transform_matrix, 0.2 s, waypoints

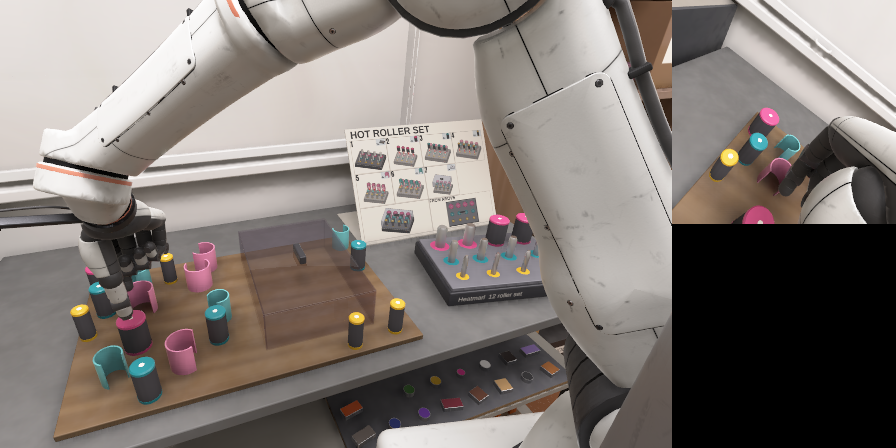R 442 546 126, -1 0 -100, 97 26 -1, 31, tips 21 30 176, 21 103 178, 9 62 105, -14 57 94, -30 55 85. Base. Camera -115 283 540, 87 -12 -47, -13 -99 2
matrix: -0.259 0.966 -0.010 0.442 0.966 0.259 0.005 0.546 0.007 -0.009 -1.000 0.126; gripper: 0.031; thumb: 0.021 0.030 0.176; index: 0.021 0.103 0.178; middle: 0.009 0.062 0.105; ring: -0.014 0.057 0.094; little: -0.030 0.055 0.085
base: 0.000 0.000 0.000

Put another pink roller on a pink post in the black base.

matrix: -0.259 0.966 -0.010 0.441 0.966 0.259 0.004 0.547 0.007 -0.009 -1.000 0.111
